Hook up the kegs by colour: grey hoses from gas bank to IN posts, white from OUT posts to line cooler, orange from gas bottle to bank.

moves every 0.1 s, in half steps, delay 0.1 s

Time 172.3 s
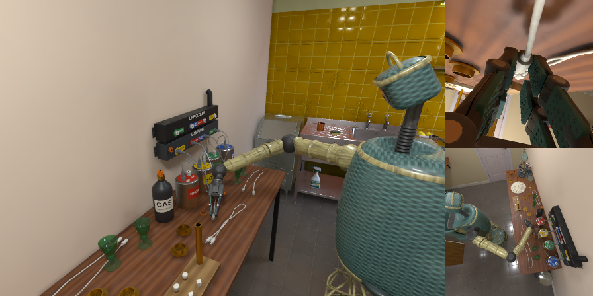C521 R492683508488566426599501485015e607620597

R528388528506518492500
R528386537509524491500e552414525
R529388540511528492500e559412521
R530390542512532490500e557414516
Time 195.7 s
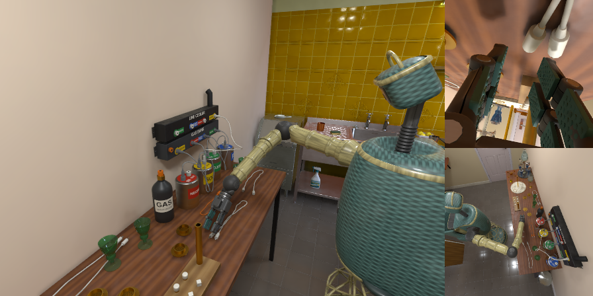C521 R489687479459569441582500443036e593598589

R498524499
R504522502
R511514492
R519504485
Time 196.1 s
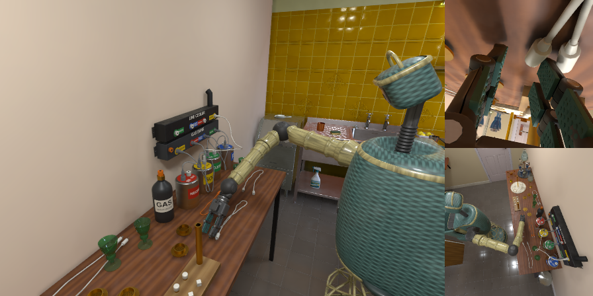C521 R487692479459570442582500442036e590599586

R515500497
R505500516
R502500526
R508500524
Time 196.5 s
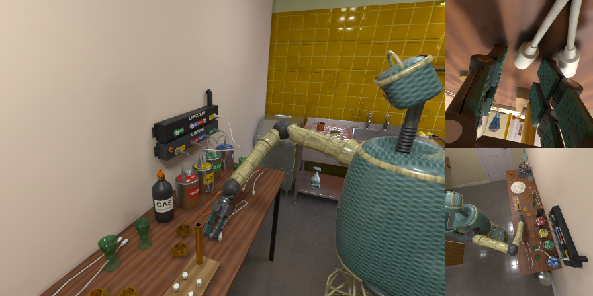C521 R490692479459570442582500442036e591597587

R509500514e518508514
hold
hold
hold
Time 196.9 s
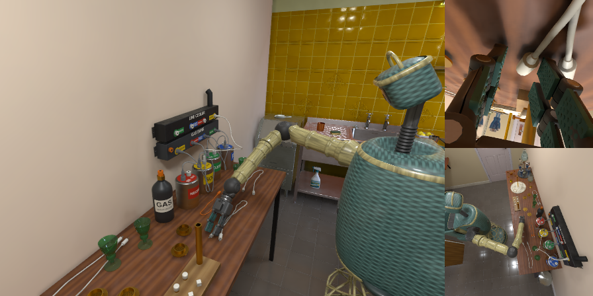C521 R491692482459570442582500442036e594599589

R501500498500500500464
hold
R500500500
hold
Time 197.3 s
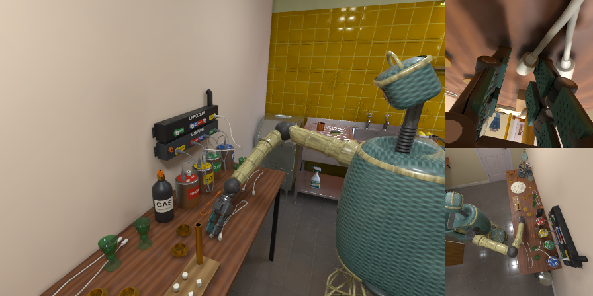C521 R491692482459570442582500442018e594599589

hold
hold
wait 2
R500474500
R500446500
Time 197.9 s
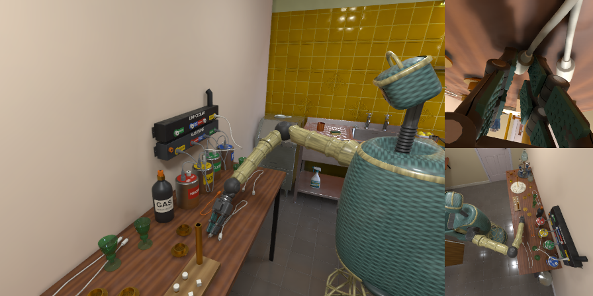C521 R491692482459570442582500442015e594599589

R504416502503502499500e516442504
R511398506504508497500e526428507
R516386513505518496500e539422511
R522382518504528493500e543402504
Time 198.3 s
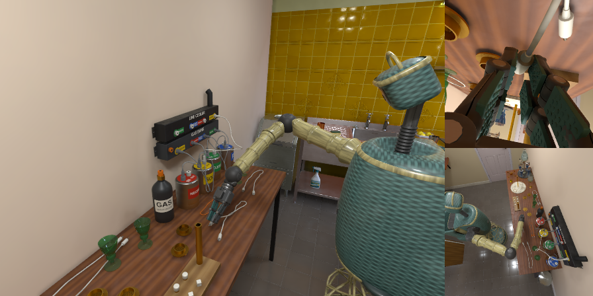C521 R492673484457572445579500438015e598588591

R527382523505538491500e543382491
R527382525506542492500e548380486
R529380526507544495500e553388485
R533380528506544497500e557400485
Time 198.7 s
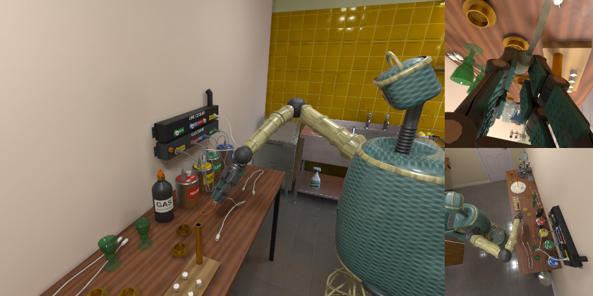C521 R498648489447576461558499419015e608565590

R534382531505544496500e558412483
R532382530504544497500e559416481
R531382527503544499500e557420478
R533382528504546502500e556422475
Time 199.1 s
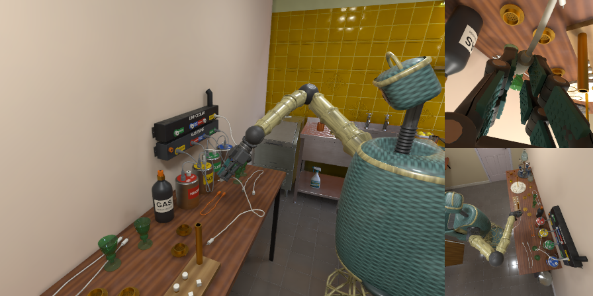C521 R505622496439577482529501404015e621545587

R532382530503546504500e558426471
R532380530502544505500e557430469
R533382528501544507500e556434466
R533382528502544510500e555436463
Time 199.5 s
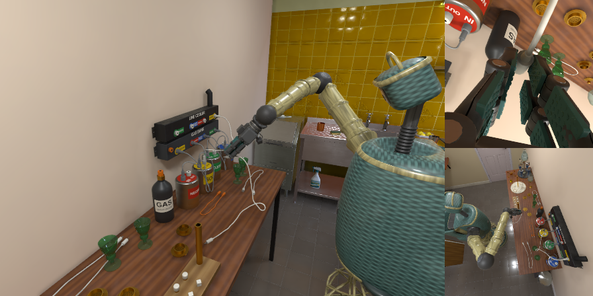C521 R512596502434575504496502400015e634529582

R532382530502542510500e555442463
R530378534502538510500e554446465
R517382540502530510500e547462475
R500392552501522507500e535478484
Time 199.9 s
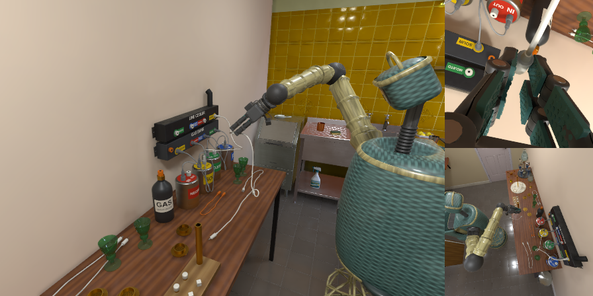C521 R519570509432569524468501405015e647517575

R465424568501512503500e508498497
R431460577e478512507
R407502576502502501500e454520510
R399530569
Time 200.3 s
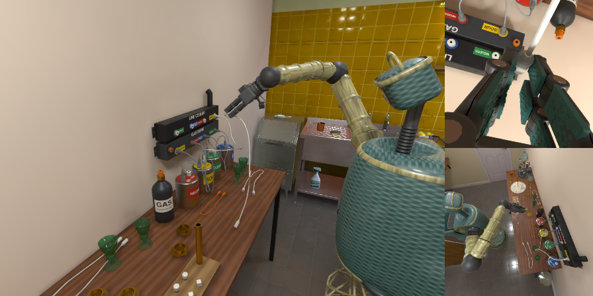C521 R510556524433568529460500408015e649516574

R400542563e441514497
R401546561e438518497
R402548559e434528502
R398552562e427534503
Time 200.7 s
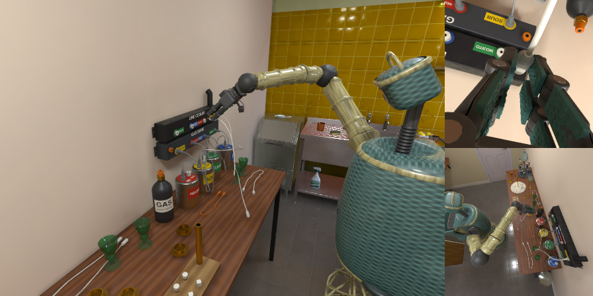C521 R488565538433568530460501408015e636520574

R396550561e426536500
R397544559e423540496
R403536553e427540494
R407528549e429538490
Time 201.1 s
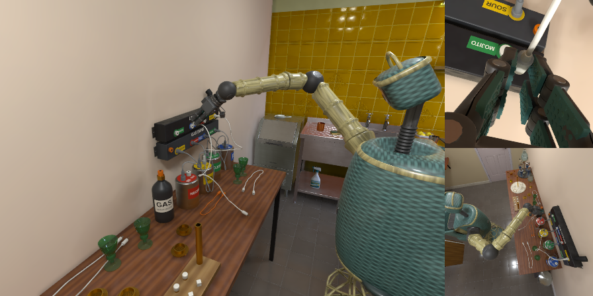C521 R466575551433568530460501408015e620527574

R424516537
R444508525
R472502510
hold
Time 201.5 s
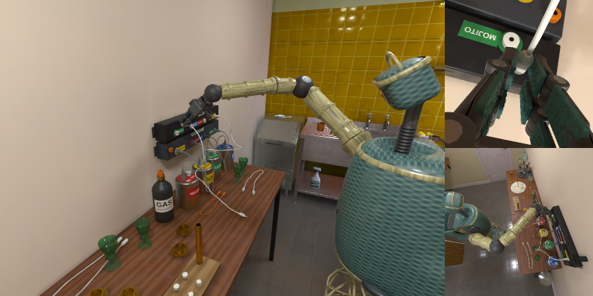C521 R451578558433568530460500408015e607534571

R499500497
R499500497
hold
hold
